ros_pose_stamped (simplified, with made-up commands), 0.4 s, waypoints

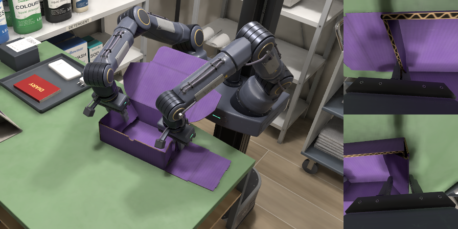R 558 -109 57, -39 -2 -92, 15 -99 -5, 44. L 496 107 19, -35 -2 -94, 6 -100 0, 3. Base. Camera 1268 599 881, -64 -44 -63, -62 78 8
right_pose: {position: {x: 0.5579, y: -0.1088, z: 0.0573}, orientation: {x: -0.977, y: -0.080, z: 0.200, w: 0.007}}
right_gripper: {position: 0.0438}
left_pose: {position: {x: 0.4962, y: 0.1066, z: 0.0191}, orientation: {x: 0.984, y: 0.031, z: -0.178, w: 0.005}}
left_gripper: {position: 0.0025}
base: {forward: 0.0000, left: 0.0000, turn_left: 0.000}

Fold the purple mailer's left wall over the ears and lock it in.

right_pose: {position: {x: 0.5603, y: -0.1197, z: 0.0335}, orientation: {x: -0.976, y: -0.087, z: 0.198, w: -0.015}}
right_gripper: {position: 0.0000}
left_pose: {position: {x: 0.4929, y: 0.1082, z: 0.0114}, orientation: {x: 0.981, y: 0.032, z: -0.194, w: 0.005}}
left_gripper: {position: 0.0014}
base: {forward: 0.0000, left: 0.0001, turn_left: 0.000}
